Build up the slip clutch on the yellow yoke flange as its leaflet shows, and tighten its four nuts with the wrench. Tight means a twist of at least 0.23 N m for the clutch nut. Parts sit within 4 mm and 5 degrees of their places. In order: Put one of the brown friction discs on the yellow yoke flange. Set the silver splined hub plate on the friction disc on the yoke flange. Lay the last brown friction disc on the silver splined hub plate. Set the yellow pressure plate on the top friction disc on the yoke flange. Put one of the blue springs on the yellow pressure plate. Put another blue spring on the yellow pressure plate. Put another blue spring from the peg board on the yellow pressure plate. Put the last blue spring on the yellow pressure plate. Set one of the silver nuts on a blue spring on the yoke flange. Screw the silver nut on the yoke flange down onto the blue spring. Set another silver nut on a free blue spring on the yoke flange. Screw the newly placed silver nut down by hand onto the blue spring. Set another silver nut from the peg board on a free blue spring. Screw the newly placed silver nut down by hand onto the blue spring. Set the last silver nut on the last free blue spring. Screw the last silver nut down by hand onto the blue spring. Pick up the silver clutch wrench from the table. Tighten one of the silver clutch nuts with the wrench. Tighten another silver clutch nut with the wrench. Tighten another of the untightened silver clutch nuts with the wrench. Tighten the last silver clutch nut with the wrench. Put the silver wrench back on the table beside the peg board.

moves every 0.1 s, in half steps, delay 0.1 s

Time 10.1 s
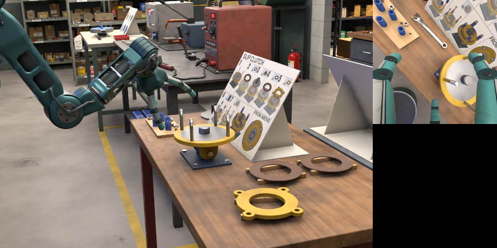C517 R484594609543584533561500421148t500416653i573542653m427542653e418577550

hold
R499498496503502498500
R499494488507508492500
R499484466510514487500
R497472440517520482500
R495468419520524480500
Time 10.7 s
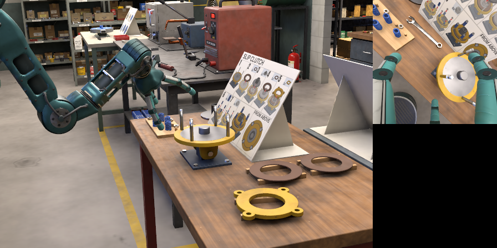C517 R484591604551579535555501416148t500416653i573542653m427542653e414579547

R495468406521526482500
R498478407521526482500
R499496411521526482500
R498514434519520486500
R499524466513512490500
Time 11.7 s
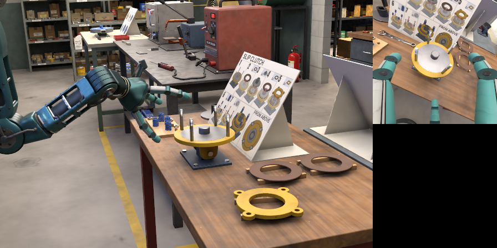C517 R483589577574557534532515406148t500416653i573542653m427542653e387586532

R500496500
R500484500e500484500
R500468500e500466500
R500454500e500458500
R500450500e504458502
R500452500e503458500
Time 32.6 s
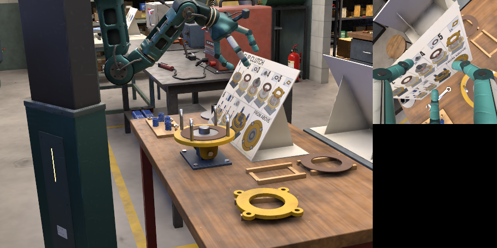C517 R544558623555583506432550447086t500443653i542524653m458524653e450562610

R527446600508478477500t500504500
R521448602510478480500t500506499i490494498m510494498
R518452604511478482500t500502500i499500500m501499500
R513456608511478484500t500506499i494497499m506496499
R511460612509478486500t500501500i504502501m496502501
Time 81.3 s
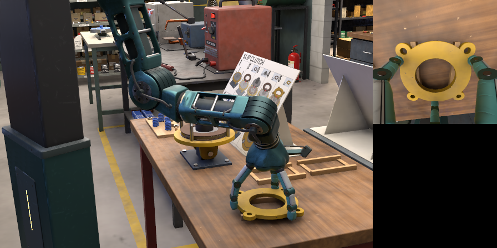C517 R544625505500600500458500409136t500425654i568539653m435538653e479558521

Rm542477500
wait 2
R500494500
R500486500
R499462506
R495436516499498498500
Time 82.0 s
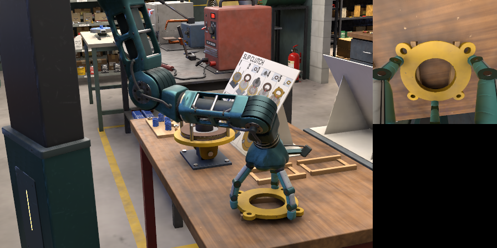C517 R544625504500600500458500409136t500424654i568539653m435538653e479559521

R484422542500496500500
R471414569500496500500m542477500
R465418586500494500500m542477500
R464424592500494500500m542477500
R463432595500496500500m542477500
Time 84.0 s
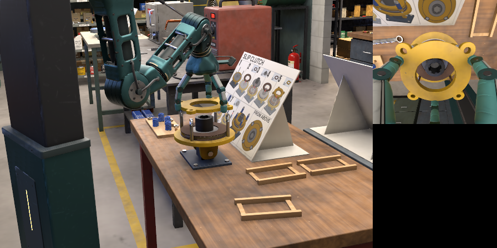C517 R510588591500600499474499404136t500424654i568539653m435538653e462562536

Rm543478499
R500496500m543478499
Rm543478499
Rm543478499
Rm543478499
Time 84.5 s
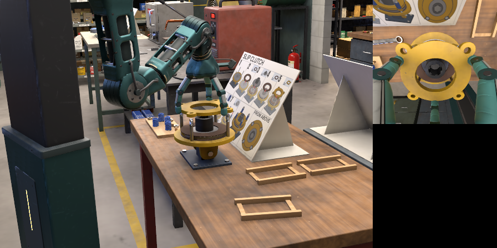C517 R511589591500600499474499404136t500424654i568539653m435538653e461562536

Rm543478499
Rm543478499
Rm543478499
Rm543478499
R497496500m543478499
R497498500501498502500m543478499
R497500500t501528502m544478499
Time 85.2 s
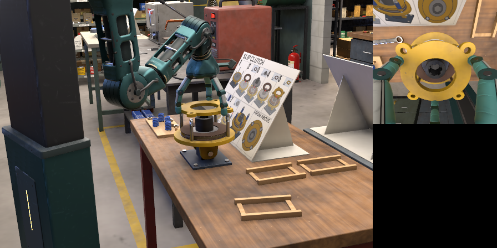C517 R511589591500600499474500404136t500424654i568539653m435538653e461562535

R499502498m544478499
R499504498m544478499
R499504498m544478499
R497504500m544478499
R497502500m544478499
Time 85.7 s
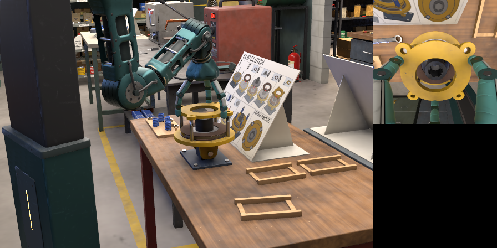C517 R510592591499600500474500403136t500424654i568539653m435538653e461562535

R499502498m544478499
Rm544478499
Rm544478499
R500494500t501528502m544478499
Rt501528502m544478499
Rt501528502m544479499
R499498498t501528502m544479499
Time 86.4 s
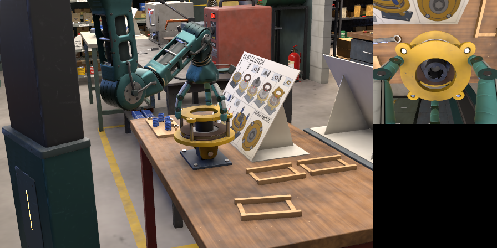C517 R510593591499600500474500403136t500424654i568539653m435538653e460562534

R499508498t501528502m544479499
R499520498t501528502m544479499
R499532498t501528502m544479499
R498534501t501528502m544479499
R497526500t501528502m544479499
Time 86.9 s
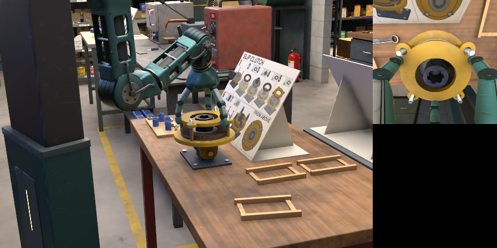C517 R510599591499600500474500403136t500424654i568539653m435538653e458562533

R499516498t501528502m544479499
R499508498t501528502m544479499
R500500500t501528502m544479499
Rt501528502m544479499
Rt501528502m544479499
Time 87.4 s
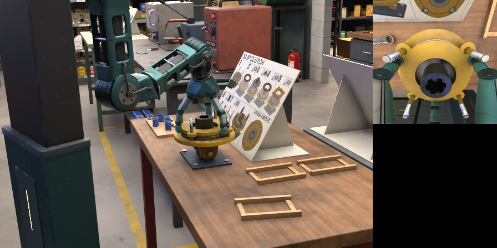C517 R510604591500600500474500403136t500424654i568539653m435538653e457562532

Rt501528502m544479499
Rt501528502m544479499
R499502498t500514502i478488504m523489503
Rt500499500i500500501m500500501
Ri501500500m499500500
Rt500499500i501501500m499501500
Rt500499500i501500500m499501500
Rt500498500m498501500
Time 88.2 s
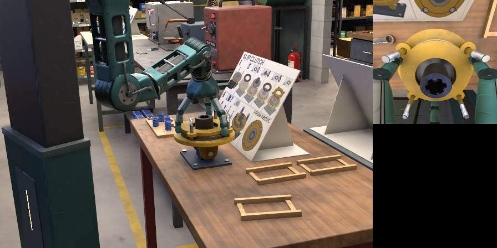C517 R510604591499600500474500403143t500421653i571541653m432539653e457562532

Rt500494500i502501500m495503500
hold
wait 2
R500492500
R500480500
R501460502
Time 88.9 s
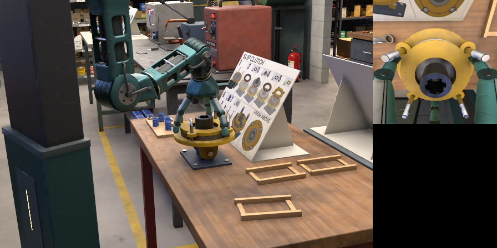C517 R510604591500600500474500403148t500415653i573542653m427542653e457562532

R501442502
R500440500
R500454500
R500472500
R500488500
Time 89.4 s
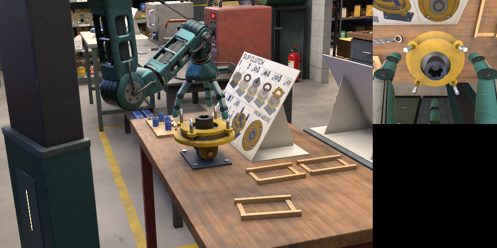C517 R510591591500600500474500403148t500415653i573542653m427542653e461562535

hold
hold
hold
R498494501504494499500t500506500i495497500m504497500
R495486504508486497500t500512500i490495500m509495500
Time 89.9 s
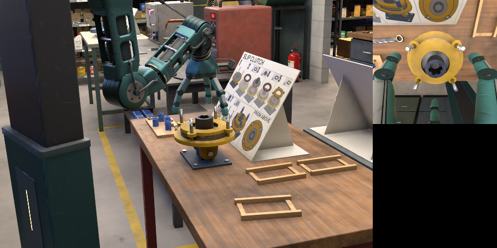C517 R510589591500600500475500403148t500416653i573542653m427542653e461562535

R485484514511476492500t500511499i490494499m509495499
R474486525514466489500t500508499i491495499m509495499
R463492535515462486500t500506499i490494499m509495499
R460498540515460484500t500505500i489494500m510494500
R456504545515460484500t500506500i488493500m511494500
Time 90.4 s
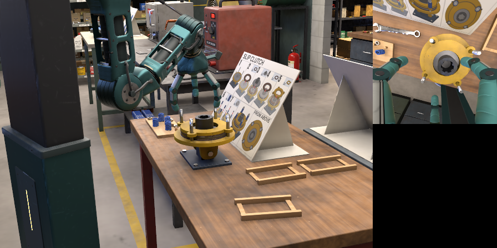C517 R504586597508599513503513401118t500431652i557533652m442533652e458562533

R456508548515462484500t500507500i488493500m511494500
R455512546514464482500t500508500i489494500m511494500
R455514546513464480500t500508500i489494500m511494500
R454516549513464480500t500509500i489494500m511494500
R455516551512464479500t500509500i490494500m510494500
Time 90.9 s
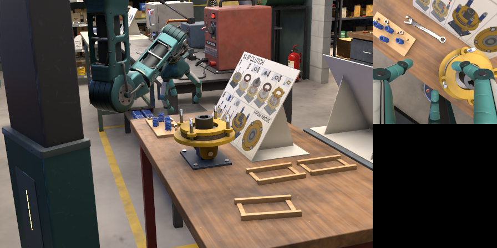C517 R492589611518594529541520411085t500442653i540523652m458524652e455562528

R455516551510466477500t500509500i490494500m510494500
R455518551510466477500t500510500i491495500m510494500
R454520552510466477500t500512500i496498500m505497500
R454522552509468476500t500512500i496498500m504498500
R457522552508470474500t500512500m503498500
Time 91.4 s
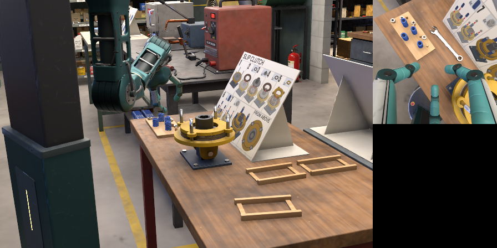C517 R480593625526586544571514431056t500458653i528516652m471517652e456562527

R458522554507470472500t500502499i496498499m504498499
R458524554507470472500t500510497i485492495m516491495
R459524553507470472500t500504500i500500501m501500500
R462526553506470471500t500509498i493496497m508496497
R462526553504472469500t500500502i507504503m493504503
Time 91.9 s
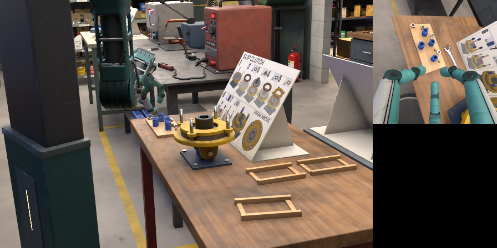C517 R469600641534575557588496454035t500470651i520512651m479512651e458562533

R467528552503474468500t500499501m495503502
R471530552503474468500
R478530551503476468500
R485530546502478469500
R492522533500484477500
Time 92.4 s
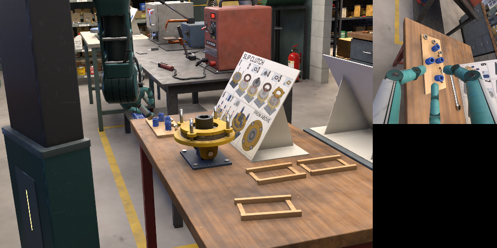C517 R462607655540561568591468475043t500470652i525515653m474515653e458561545

R500514520500490487500
R503506508501496494500
R503502500500498497500
hold
R500500500
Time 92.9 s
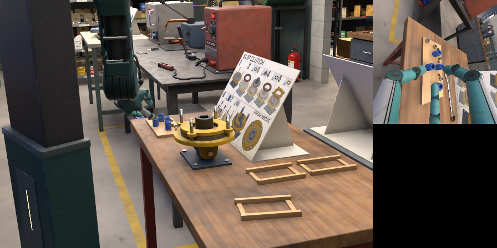C517 R462610659541557571589459481043t500470652i526515653m474515653e457560550

hold
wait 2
R504506509500508500500
R508516521500514500500
R514524532500518500500
R519528536498518501500
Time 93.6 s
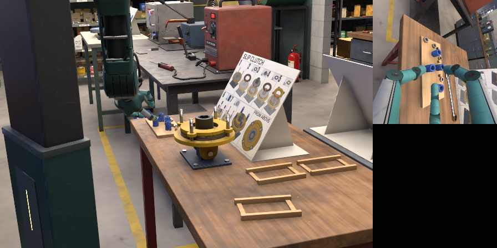C517 R463612662546557568588459474043t500470652i526515653m474515653e457559553

R521526534498512501500
R520524527
R516518518
R510510510
R504504505
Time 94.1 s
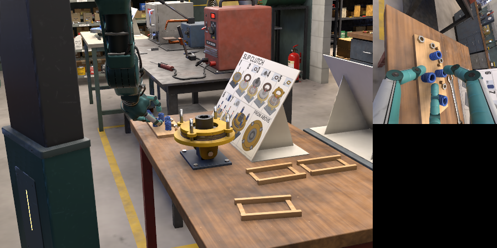C517 R468619670551558564586459468043t500470652i526515653m474515653e457556565

hold
hold
hold
Rt500505500i494497500m505497500
Rt500511500i490494500m510494500
Rt500512500i490494500m511494500
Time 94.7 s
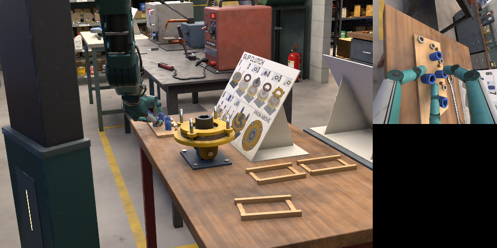C517 R469619670551558564586459468038t500472652i523514653m476514653e457555566

Rt500502499i496498498m504498498
Rt500505498i493496496m507496496
Rt500508496i490494494m511494494
hold
hold
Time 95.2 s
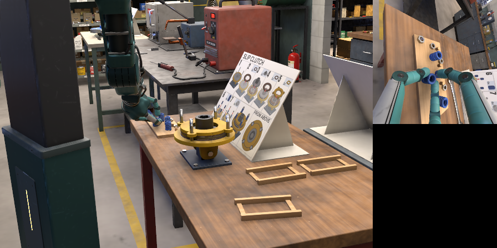C517 R469619670551558564586459469018t500479652i510506649m483510651e457555566

Ri498499499
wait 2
R500494500
R500486500
R503468498
R510448490500498500500
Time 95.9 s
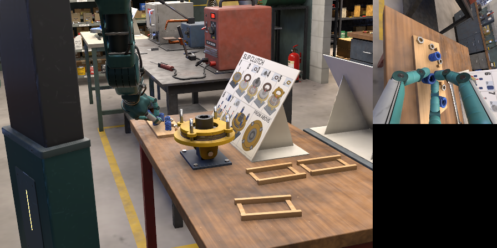C517 R469618670551558564586459469016t500479652i507504647m483510651e457555565

R527436470
R545432449500496500500
R557434433500496500500
R564440425502496499500
R568446424500496497500t500508497m508494497
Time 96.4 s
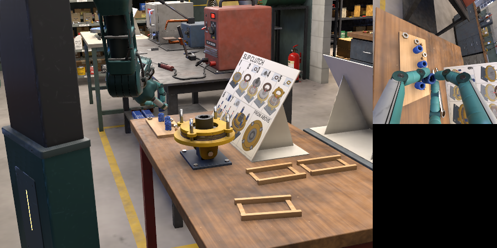C517 R477601660548558565587460471016t500479652i507504647m483510651e459560551

R570450423499496498500
R570454420500496500500
R571456417500496500500m509494496
R572458419499498498500
R573462418499498498500
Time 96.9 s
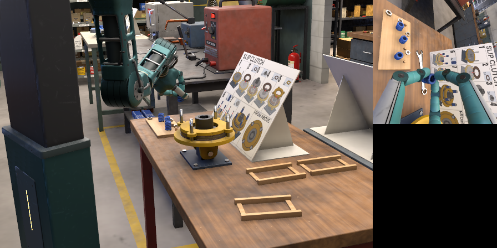C517 R495588638545558568588460476016t500480652i507504647m483510652e459562536

R573468418499496498500
R573474418500496500500
R572486419500496500500
R568498424499496498500m509493495
R547512450
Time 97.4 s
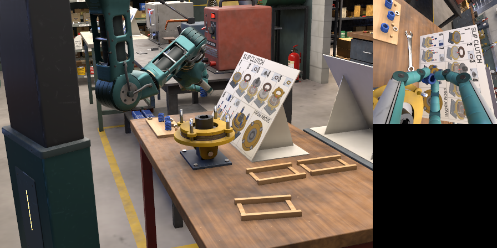C517 R514580616542558570589460480016t500480652i507504647m483510652e458562532

R525522474500500500500
R510518490500500500500m509494496
R503508498m508494496
Rm508494496
Rm509494496
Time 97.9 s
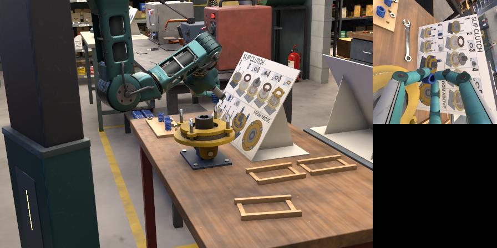C517 R521583608541557571589459481016t500480652i507504647m483510652e458562533

Rm509493496
Rm508493496
Rm509493495
Rm509493495
R499500498m509493495
R499506498m508493496
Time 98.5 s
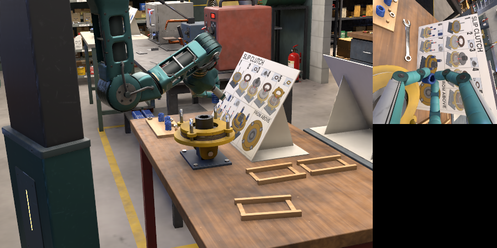C517 R521583608541558571589459481016t500480652i507504647m483510652e458562533

R498512497498500501500m508493496
R499520498m508493496
R498528501m508493496
R498536501m508493496
R499540498m508493496
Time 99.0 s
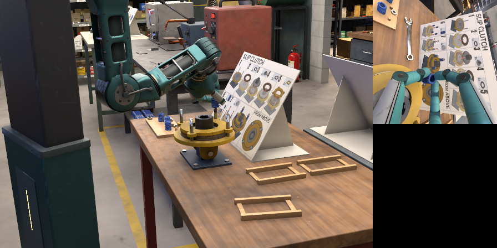C517 R520587608541558570590460481016t500480652i507504647m483510652e457562532

R499532498m508493496
R499522498m508493495
Rm508493495
Rm508493496
Ri497498499m508493496
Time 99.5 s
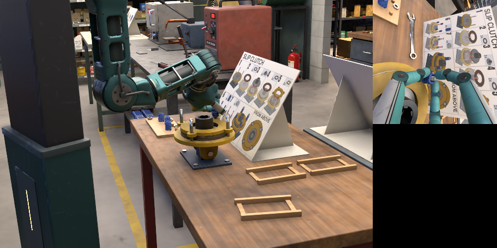C517 R520594608541558570589459481017t500480652i509505648m483510652e456562531

Rm508494496
Rt500506498i498498499m506495497
Rt500502499i499499499m502498499
Rt500499500i500500499m499500500
Rt500499500i501501500
Rt500498500i502501500m499501500
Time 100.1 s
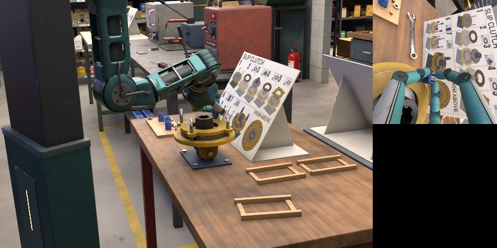C517 R520594608541558570589460481019t500479652i509505648m481511652e456562531

R500500500t500498500i502501500m498501500
Rt500494500i507504501m495503500
Rt500493500i512507503m494504500
Ri512507503
Rt500497500i509505503
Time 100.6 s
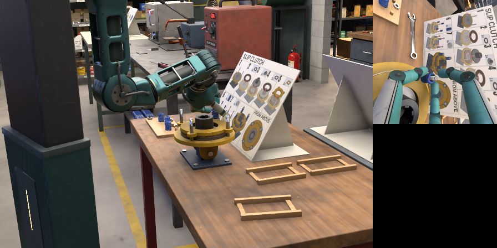C517 R520594608541558570590460481032t500473652i516509649m477513653e456562531

hold
Ri503502501
hold
hold
R499496498
R498488497
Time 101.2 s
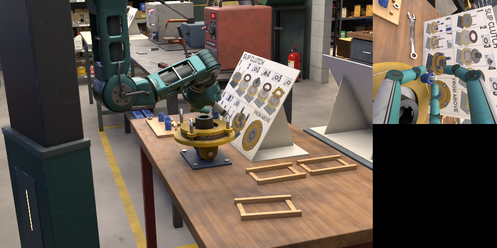C517 R520594608541558570590460481043t500470652i526515652m474515653e456562531

R495472494
R490456490499498498500
R468444491492492493500
R444440499487484490500
R423448507488480487500
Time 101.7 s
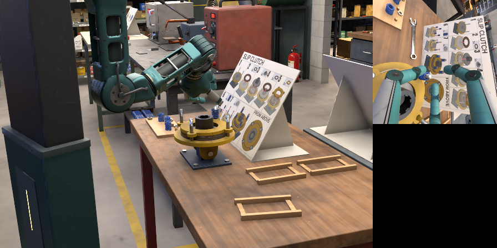C517 R515584606540560570589456486043t500470652i526515652m474515653e454562530

R408458514490476487500
R399468518496474491500
R398474521499472496500
R401476521502470499500
R401480521502470503500
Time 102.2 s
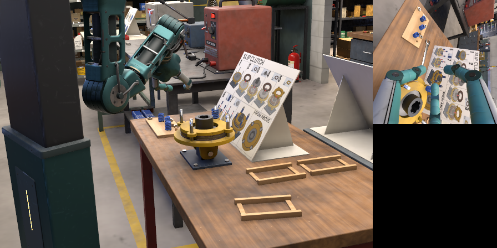C517 R489574611529561574585448510043t500470652i526515652m474515653e451561525

R400484522502468506500
R399486525502466506500
R400490527500466507500
R399492525500468507500
R399498525501468504500
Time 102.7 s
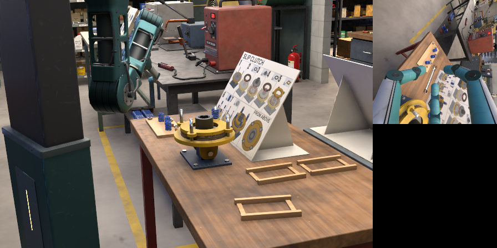C517 R461570617504561579581451533043t500470652i526515652m474515653e455562524

R400504527501468502500
R405514526503468498500
R415524523505470496500
R445530516505476496500
R473526508506484498500
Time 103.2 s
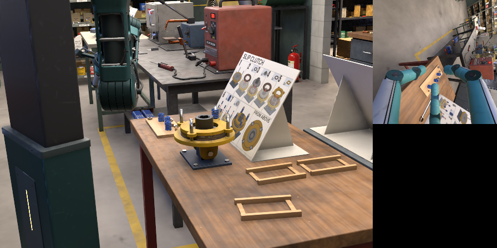C517 R436573624483559579568449553043t500470652i526515652m474515653e458562530

R491516502
hold
R501502502500498500500
R501500502
hold
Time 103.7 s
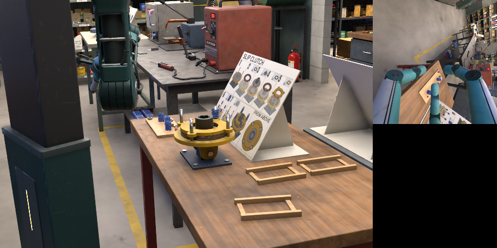C517 R434576624479557579564447555043t500470652i526515652m474515653e458562529

B500500499
B500500497
B500500492
B500500486
B500500481
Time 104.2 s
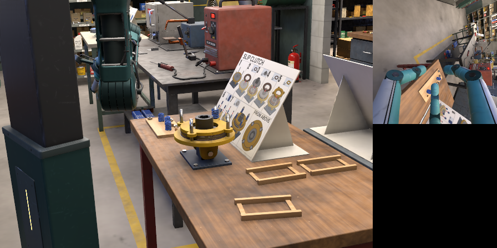C517 R435576624480557579565447554043t500470652i526515652m474515653e458562529

B500500476
B500500470
B500500465
R502500499 B500500460
B500500456
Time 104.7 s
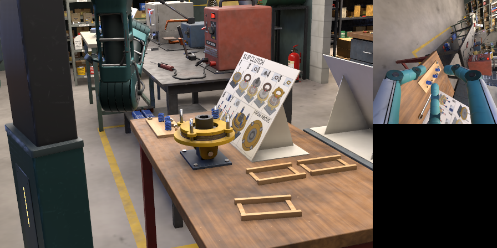C517 R447576625489557581571447547043t500470652i526515652m474515653e459562527

B500500451
B500500447
B500500442
B500500438
B500500435
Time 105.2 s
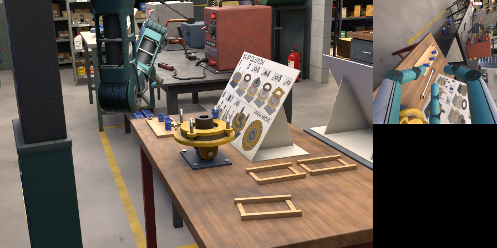C517 R467576622505557582579447532043t500470652i526515652m474515653e460562524

R502500499500502500500 B500500431
B500500428
R500500500 B500500425
B500500423
B500500420
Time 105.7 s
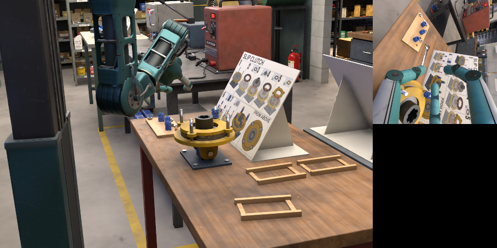C517 R494576611528557577584447509043t500470652i526515652m474515653e460562519

B500500418
B500500416
B500500415
B500500415
B500500414
